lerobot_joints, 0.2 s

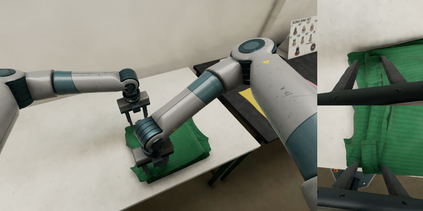R joints 89 6 -117 125 -108 72 -79, 367 12 114, 2 -5 -100, 37 -93 5, 70. L joints 78 29 -97 100 77 -76 -85, 588 99 115, 2 -5 -100, 37 -93 6, 65. Torso joints 815. Base. Head 0 48. Camera 136 1 738, 67 0 -75, 0 -100 0
{"right_j1.pos": 88.6, "right_j2.pos": 5.9, "right_j3.pos": -117.1, "right_j4.pos": 125.2, "right_j5.pos": -107.5, "right_j6.pos": 72.0, "right_j7.pos": -78.9, "right_grip.pos": 54, "left_j1.pos": 78.2, "left_j2.pos": 28.8, "left_j3.pos": -97.4, "left_j4.pos": 100.2, "left_j5.pos": 76.7, "left_j6.pos": -76.0, "left_j7.pos": -84.8, "left_grip.pos": 50, "t1.pos": 814.8, "forward.pos": 0.0, "left.pos": 0.0, "turn_left.pos": 0.0, "pan.pos": 0.0, "tilt.pos": 48.0}

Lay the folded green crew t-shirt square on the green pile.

{"right_j1.pos": 88.9, "right_j2.pos": 5.9, "right_j3.pos": -116.8, "right_j4.pos": 125.3, "right_j5.pos": -107.0, "right_j6.pos": 72.1, "right_j7.pos": -79.0, "right_grip.pos": 70, "left_j1.pos": 78.4, "left_j2.pos": 28.9, "left_j3.pos": -97.2, "left_j4.pos": 100.3, "left_j5.pos": 77.0, "left_j6.pos": -76.2, "left_j7.pos": -84.9, "left_grip.pos": 69, "t1.pos": 814.8, "forward.pos": -0.1, "left.pos": 0.2, "turn_left.pos": 0.0, "pan.pos": 0.0, "tilt.pos": 48.0}
